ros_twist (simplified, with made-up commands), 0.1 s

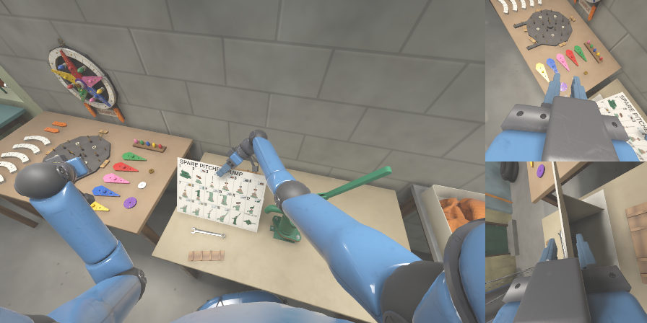R 634 24 247, -15 72 -68, 80 -31 -51, 40. L 527 456 471, 67 36 -65, 48 -88 0, 24. Base. Camera 106 -9 955, 63 -7 -78, -11 -99 0

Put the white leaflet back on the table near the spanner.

right_twist: {linear: {x: 0.006, y: -0.060, z: 0.056}, angular: {x: 0.00, y: 0.00, z: 0.00}}
right_gripper: {position: 0.040}
left_twist: {linear: {x: 0.000, y: 0.000, z: 0.000}, angular: {x: 0.00, y: 0.00, z: 0.00}}
left_gripper: {position: 0.024}
cmd_vel: {linear: {x: 0.000, y: 0.000}, angular: {z: 0.00}}
